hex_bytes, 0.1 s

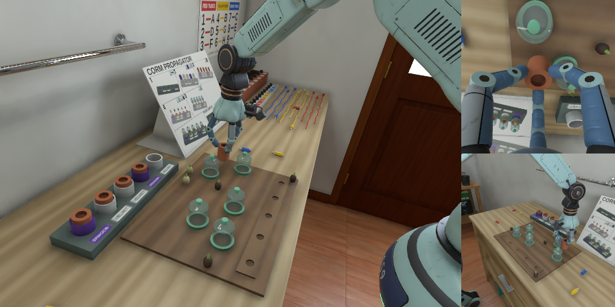R 25 394 743, -2 100 1, -71 -1 -70, 32, tips 0 -23 146, 21 12 147, -21 12 146. Base. Camera 481, 5 49 87, 99 -11 0

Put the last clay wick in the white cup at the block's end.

7BF86375E800800800E1A800800800800800800800800800800800800
